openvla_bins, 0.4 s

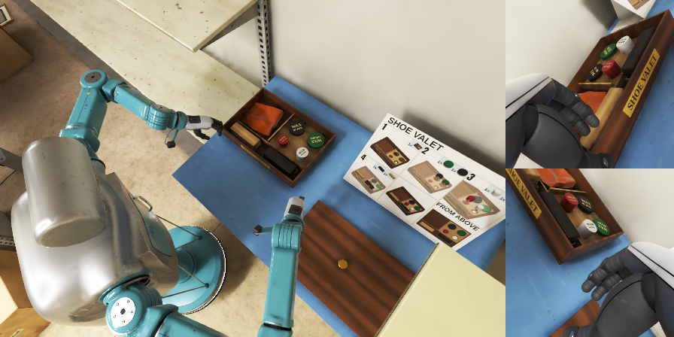R 131 154 862, 11 41 91, 36 -87 34, 46, tips 15 17 124, 21 77 126, 4 78 125. L -155 -130 1028, 30 33 89, -92 37 17, 34, tips 15 -22 124, 21 -71 125, 5 -71 125. Base. Camera 987, -11 -40 -91

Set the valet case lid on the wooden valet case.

132 132 127 128 129 130 122 128 128 128 128 128 128 128 128 128 128 128 128 128 128 128 91 128 128 128 128 128 128 128 128 128 128 128 128
